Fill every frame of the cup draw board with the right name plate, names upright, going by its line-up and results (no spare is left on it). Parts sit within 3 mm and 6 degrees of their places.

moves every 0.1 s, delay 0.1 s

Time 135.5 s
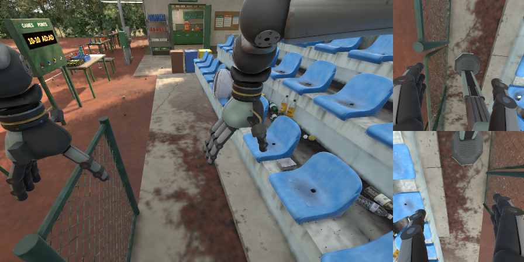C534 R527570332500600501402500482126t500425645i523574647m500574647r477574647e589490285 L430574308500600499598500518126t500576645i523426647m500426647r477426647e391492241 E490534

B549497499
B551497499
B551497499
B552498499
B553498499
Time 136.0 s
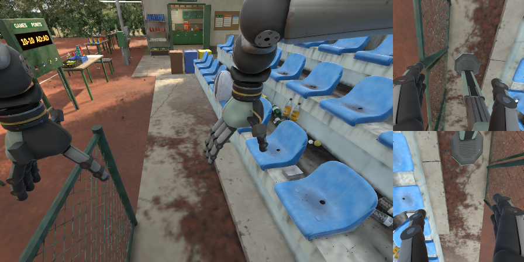C534 R527571332500600500402500482126t500425645i523574647m500574647r477574647e589490285 L430574308500600499598500518126t500576645i523426647m500426647r477426647e391492240 E490534

B555497499
B556497498
B555497498
B557497499
B558497499
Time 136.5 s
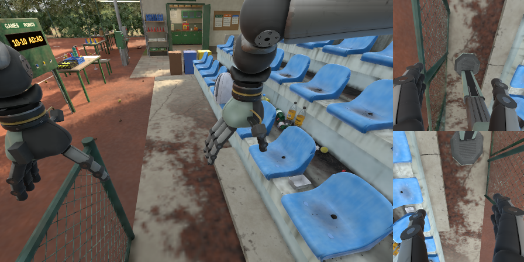C534 R527570332500600501402500482126t500425645i523574647m500574647r477574647e589490288 L430574308500600499598500518126t500576645i523426647m500426647r477426647e391492243 E490534

B558497499
B560497498
B560497499
B560497499
B560497499
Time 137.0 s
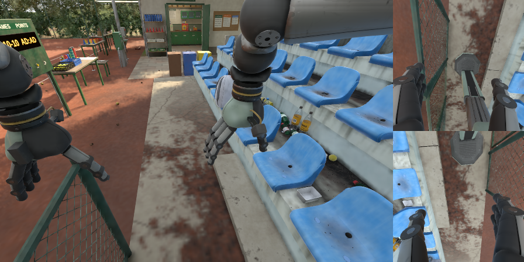C534 R527570332500600501402500482126t500425645i523574647m500574647r477574647e589490284 L430574308500600499598500518126t500576645i523426647m500426647r477426647e391492240 E490534

B561497498
B559497498
B559497498
B560497499
B559497499
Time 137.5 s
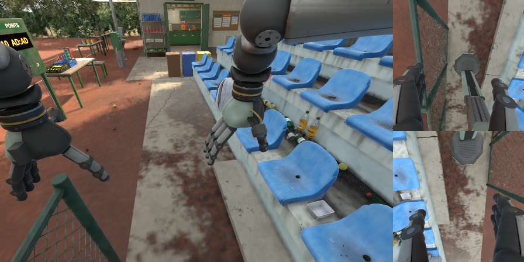C535 R527570332500600500402500482126t500425645i523574647m500574647r477574647e589490287 L430574308500600499598500518126t500576645i523426647m500426647r477426647e391492242 E490534

B561497499
B561497498
B560497498
B559497499
B558497499
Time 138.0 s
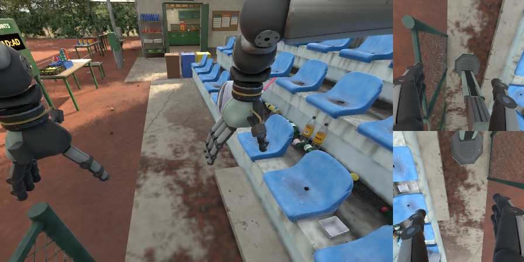C535 R527571332500600500402500482126t500425645i523574647m500574647r477574647e589490284 L430574308500600499598500518126t500576645i523426647m500426647r477426647e391492240 E490534

B558497499
B556497499
B557497499
B556497498
B554497498
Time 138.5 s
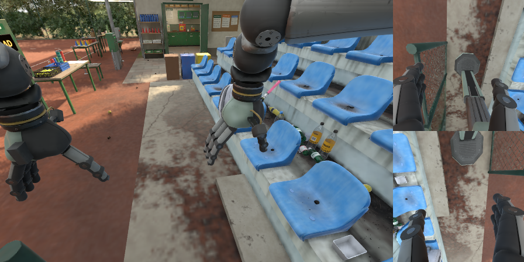C534 R527570332500600501402500482126t500425645i523574647m500574647r477574647e589490285 L430574308500600500598500518126t500576645i523426647m500426647r477426647e391492240 E490534

B554497499
B553498499
B552498499
B549498499
B549497499
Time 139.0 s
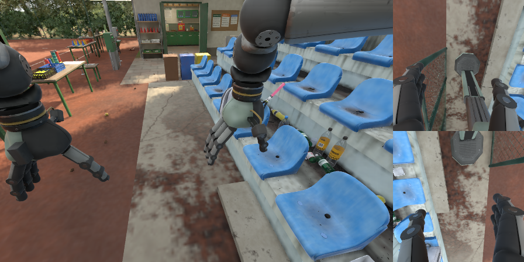C535 R527571332500600500402500482126t500425645i523574647m500574647r477574647e589490284 L430574308500600499598500518126t500576645i523426647m500426647r477426647e391492240 E490534

B548497499
B547498499
B545498499
B543498499
B542498499
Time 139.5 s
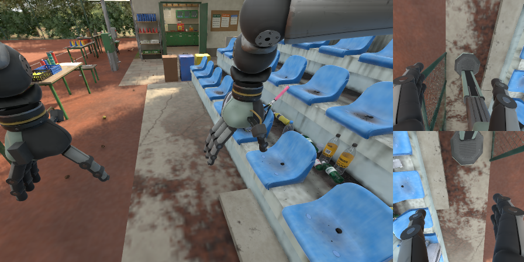C535 R527571332500600500402500482126t500425645i523574647m500574647r477574647e589490287 L430574308500600499598500518126t500576645i523426647m500426647r477426647e391492242 E490534

B540498499
B539498499
B536498499
B535498499
B533498499
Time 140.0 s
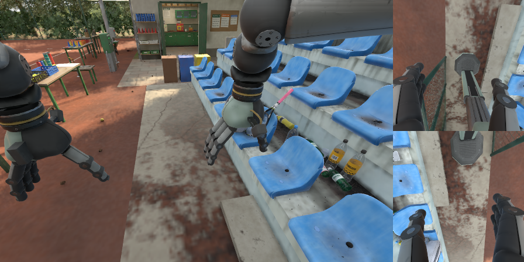C535 R527570332500600500402500482126t500425645i523574647m500574647r477574647e589490287 L430574308500600499598500518126t500576645i523426647m500426647r477426647e391492243 E490534

B531498499
B530499499
B527499500
B526499500
B524499499
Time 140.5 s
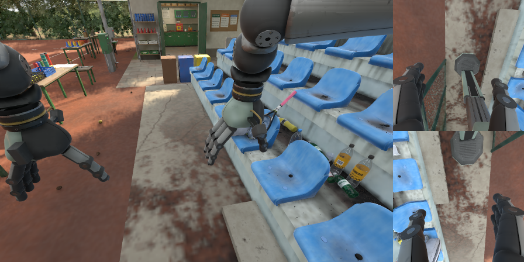C535 R527570332500600501402500482126t500425645i523574647m500574647r477574647e589490287 L430574308500600499598500518126t500576645i523426647m500426647r477426647e391492243 E490534

B521499499
B519499500
B518499500
B516499499
B513499499
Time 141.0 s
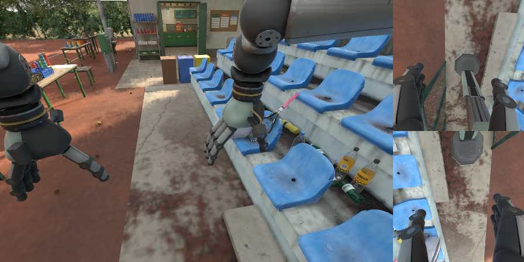C535 R527570332500600501402500482126t500425645i523574647m500574647r477574647e589490286 L430574308500600499598500518126t500576645i523426647m500426647r477426647e391492242 E490534

B511499500
B509500500
B507500500
B505500500
hold
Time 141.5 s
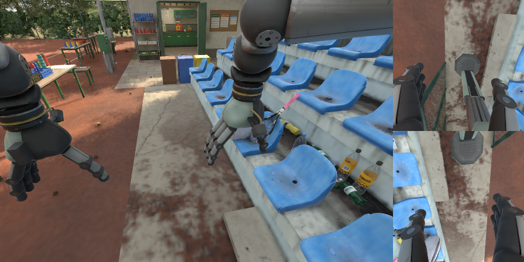C535 R527570332500600500402500482126t500425645i523574647m500574647r477574647e589490287 L430574308500600499598500518126t500576645i523426647m500426647r477426647e391492242 E490534

hold
B502500502
B504500505
B506500508
B509500510
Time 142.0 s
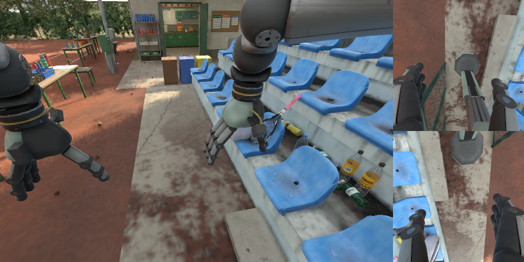C534 R526570332500600501402500482126t500425645i523574647m500574647r477574647e588490288 L430574308500600500598500518126t500576645i523426647m500426647r477426647e390492244 E490534

B511500513
B513500516
B515500518
B517500520
B519501523
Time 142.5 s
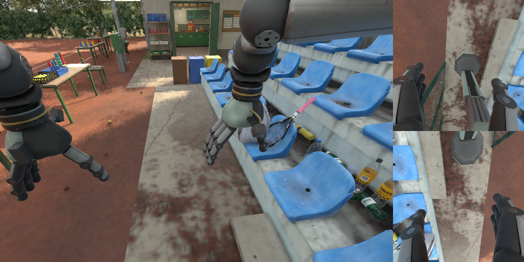C534 R527571332500600501402500482126t500425645i523574647m500574647r477574647e589490286 L430574308500600499598500518126t500576645i523426647m500426647r477426647e391492243 E490534

B521501525
B523500527
B525500530
B527501533
B529501535
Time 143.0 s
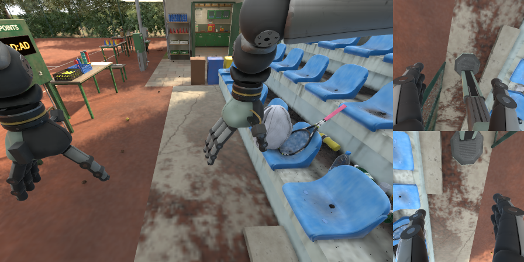C534 R527571332500600501402500482126t500425645i523574647m500574647r477574647e590490285 L430574308500600499598500518126t500576645i523426647m500426647r477426647e391492243 E490534

B530501536
B532501539
B534502541
B536502544
B538502545
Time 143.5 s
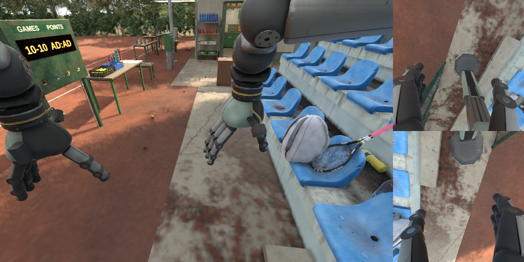C534 R527570332500600501402500482126t500425645i523574647m500574647r477574647e588490288 L430574308500600499598500518126t500576645i523426647m500426647r477426647e390492243 E490534

B540501548
B540501548
B542502550
B545503554
B545502555
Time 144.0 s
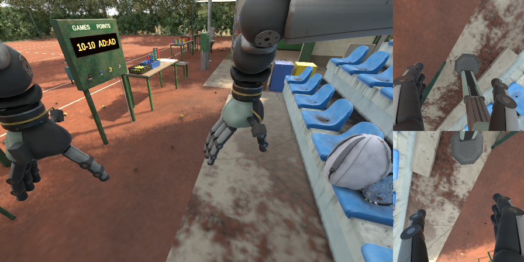C534 R526570332500600501402500482126t500425645i523574647m500574647r477574647e588490288 L430574308500600499598500518126t500576645i523426647m500426647r477426647e390492243 E490534

B546502556
B548503558
B549503559
B551503561
B552503563
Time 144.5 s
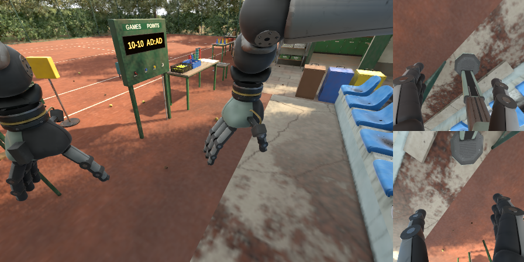C534 R526571332500600500402500482126t500425645i523574647m500574647r477574647e588490288 L430574308500600499598500518126t500576645i523426647m500426647r477426647e390492243 E490534

B553503565
B554503565
B554503565
B555504566
B556504568
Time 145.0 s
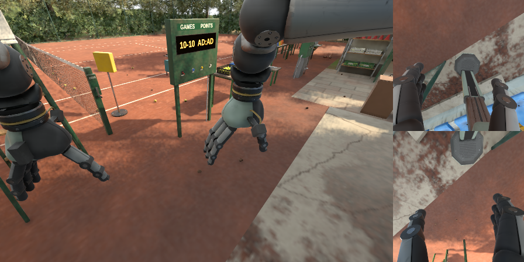C535 R527571332500600500402500482126t500425645i523574647m500574647r477574647e588490287 L430574308500600499598500518126t500576645i523426647m500426647r477426647e390492242 E490534

B558504569
B557503568
B557503569
B559504572
B560504573
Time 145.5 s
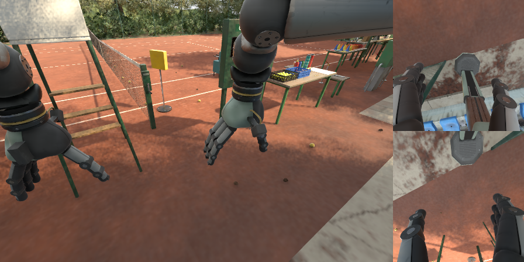C534 R526571332500600500402500482126t500425645i523574647m500574647r477574647e588490287 L430574308500600499598500518126t500576645i523426647m500426647r477426647e390492243 E490534

B560504572
B561504573
B561504573
B561504574
B559504572
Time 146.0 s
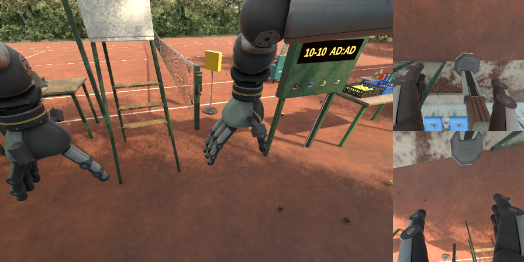C535 R526571332500600500402500482126t500425645i523574647m500574647r477574647e588490287 L430574308500600499598500518126t500576645i523426647m500426647r477426647e390492242 E490534

B559504572
B559504572
B560504572
B559504570
B559504571
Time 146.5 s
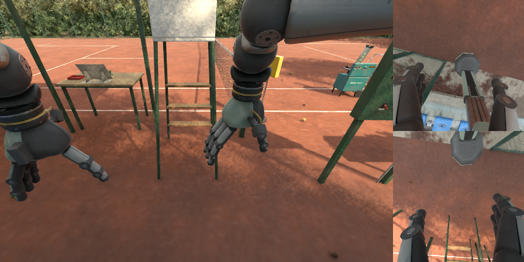C535 R527570332500600500402500482126t500425645i523574647m500574647r477574647e589490287 L430574308500600499598500518126t500576645i523426647m500426647r477426647e390492243 E490534

B560504572
B558504571
B558504570
B557504569
B557503569
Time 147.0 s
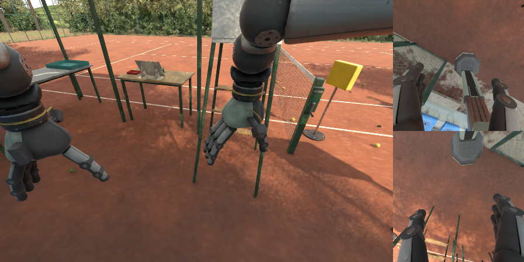C535 R527571332500600500402500482126t500425645i523574647m500574647r477574647e588490287 L430574308500600499598500518126t500576645i523426647m500426647r477426647e390492242 E490534

B556503568
B555503566
B555504565
B553503564
B551503562
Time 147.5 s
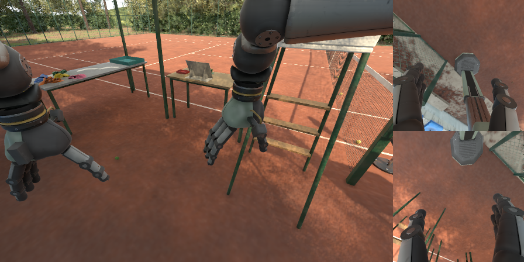C535 R527571332500600500402500482126t500425645i523574647m500574647r477574647e589490287 L430574308500600499598500518126t500576645i523426647m500426647r477426647e390492242 E490534

B551503563
B549503558
B548503557
B547502556
B545502556
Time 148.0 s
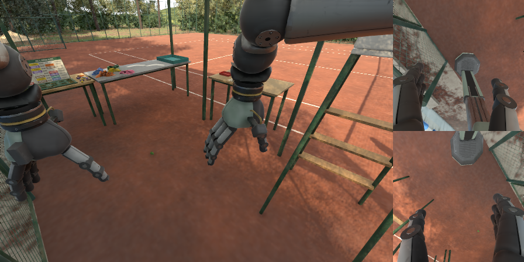C534 R527570332500600501402500482126t500425645i523574647m500574647r477574647e589490287 L430574308500600499598500518126t500576645i523426647m500426647r477426647e390492243 E490534

B543502553
B542502551
B541502549
B539502547
B538502545
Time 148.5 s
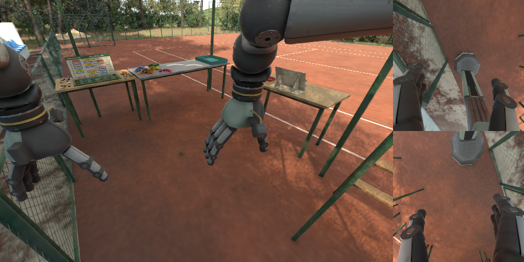C535 R527570332500600500402500482126t500425645i523574647m500574647r477574647e590490283 L430574308500600499598500518126t500576645i523426647m500426647r477426647e392492242 E490534

B537501544
B534501541
B531501538
B530501536
B528501534
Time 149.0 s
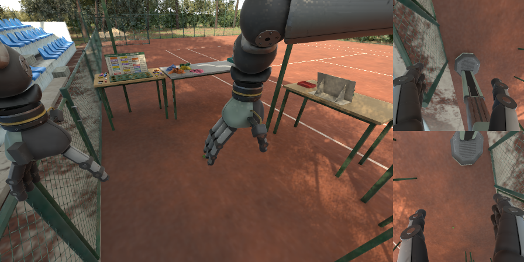C535 R527571332500600500402500482126t500425645i523574647m500574647r477574647e590490284 L430574308500600499598500518126t500576645i523426647m500426647r477426647e391492242 E490534

B527501532
B525501530
B523500527
B520500525
B518500522
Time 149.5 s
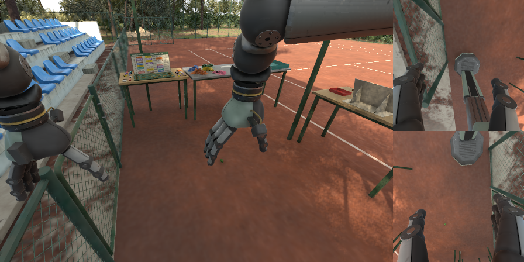C535 R527571332500600500402500482126t500425645i523574647m500574647r477574647e590490285 L430574308500600499598500518126t500576645i523426647m500426647r477426647e391492242 E490534

B517501521
B515501518
B512500515
B510500512
B508500510
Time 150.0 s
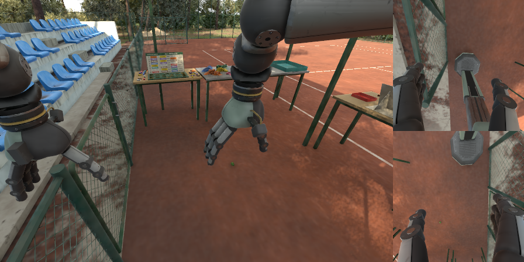C535 R527570332500600500402500482126t500425645i523574647m500574647r477574647e590490286 L430574308500600499598500518126t500576645i523426647m500426647r477426647e391492242 E490534

B506500507
B504500505
hold
B501500500
B502500500
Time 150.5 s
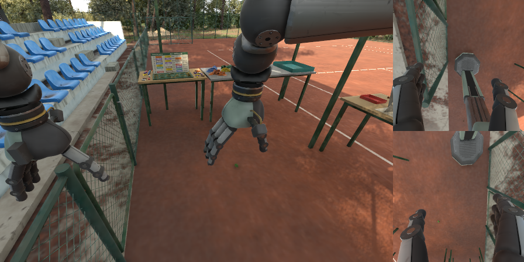C535 R527570332500600501402500482126t500425645i523574647m500574647r477574647e589490287 L430574308500600499598500518126t500576645i523426647m500426647r477426647e391492243 E490534

B505500500
B507499500
B509499500
B511499500
B514499500
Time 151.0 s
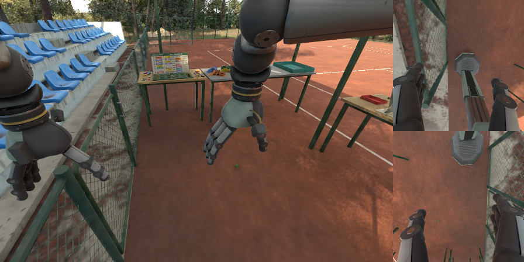C534 R527571332500600500402500482126t500425645i523574647m500574647r477574647e589490288 L430574308500600499598500518126t500576645i523426647m500426647r477426647e391492243 E490534

B515499500
B517499500
B519499500
B521499500
B523499500
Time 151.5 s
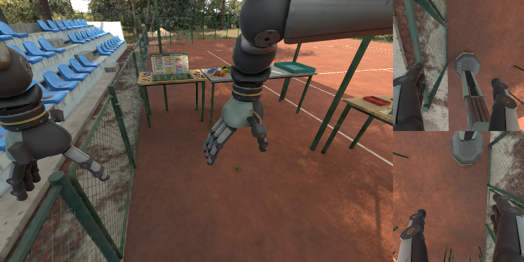C534 R527570332500600501402500482126t500425645i523574647m500574647r477574647e589490288 L430574308500600499598500518126t500576645i523426647m500426647r477426647e391492243 E490534

B525499501
B527498501
B529498500
B531498500
B532498500
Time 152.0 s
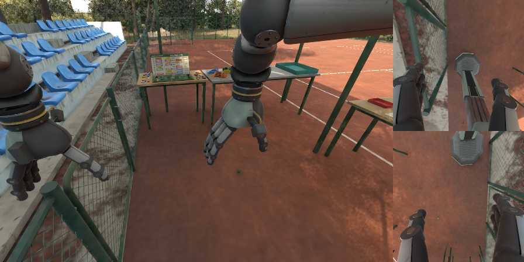C534 R527570332500600501402500482126t500425645i523574647m500574647r477574647e589490286 L430574308500600499598500518126t500576645i523426647m500426647r477426647e391492242 E490534

B534498500
B537498500
B538498501
B539497501
B541497500
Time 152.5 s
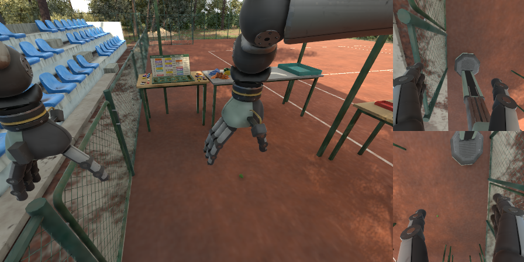C534 R527571332500600501402500482126t500425645i523574647m500574647r477574647e589490286 L430574308500600499598500518126t500576645i523426647m500426647r477426647e391492241 E490534

B542498500
B544498500
B546497501
B547497501
B547497500
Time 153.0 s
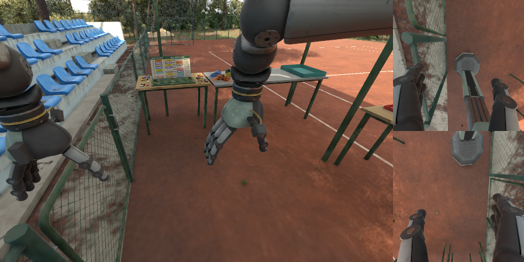C534 R527570332500600501402500482126t500425645i523574647m500574647r477574647e589490288 L430574308500600499598500518126t500576645i523426647m500426647r477426647e391492243 E490534

B549497500
B551497501
B551497501
B552497500
B554497500
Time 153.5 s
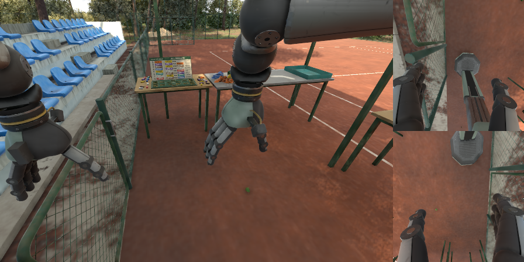C534 R527570332500600501402500482126t500425645i523574647m500574647r477574647e589490288 L430574308500600499598500518126t500576645i523426647m500426647r477426647e391492243 E490534

B554497501
B555496501
B557496500
B557497500
B557497501
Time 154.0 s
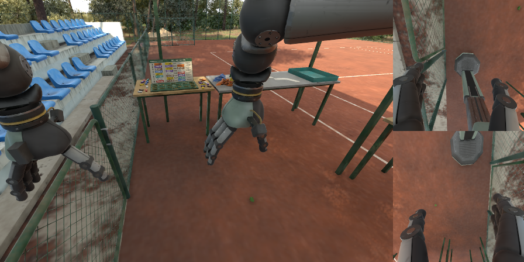C534 R527570332500600501402500482126t500425645i523574647m500574647r477574647e589490285 L430574308500600499598500518126t500576645i523426647m500426647r477426647e391492240 E490534

B558496501
B559496501
B559497500
B560497500
B560496500
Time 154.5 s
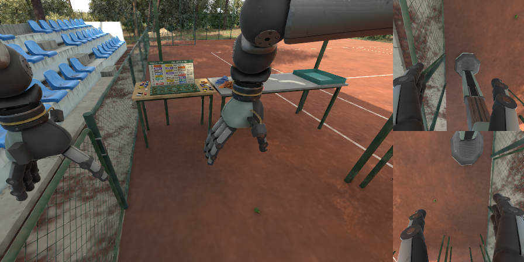C534 R527570332500600501402500482126t500425645i523574647m500574647r477574647e589490284 L430574308500600499598500518126t500576645i523426647m500426647r477426647e391492240 E490534

B560496501
B559496501
B560497501
B561496500
B560496500
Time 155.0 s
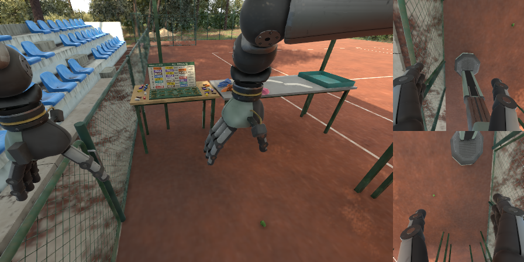C534 R527570332500600501402500482126t500425645i523574647m500574647r477574647e589490284 L430574308500600499598500518126t500576645i523426647m500426647r477426647e391492240 E490534

B560496501
B561497501
B560497501
B558497500
B558496500
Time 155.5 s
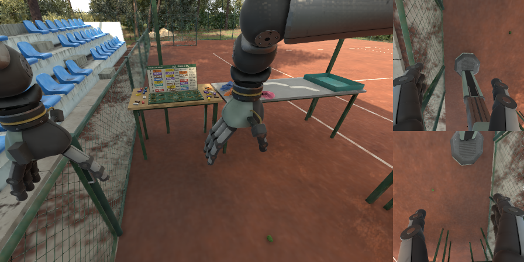C535 R527571332500600500402500482126t500425645i523574647m500574647r477574647e589490284 L430574308500600499598500518126t500576645i523426647m500426647r477426647e391492239 E490534

B559496501
B558496501
B557497500
B555497500
B556497501
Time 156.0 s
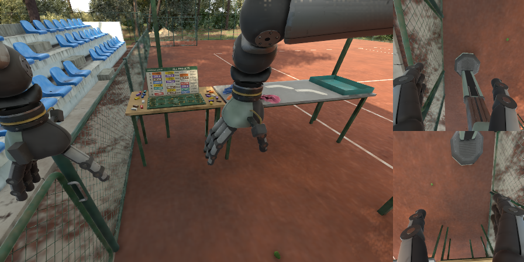C535 R527571332500600500402500482126t500425645i523574647m500574647r477574647e589490287 L430574308500600499598500518126t500576645i523426647m500426647r477426647e391492243 E490534

B555497501
B553497500
B552496500
B551496501
B551497501
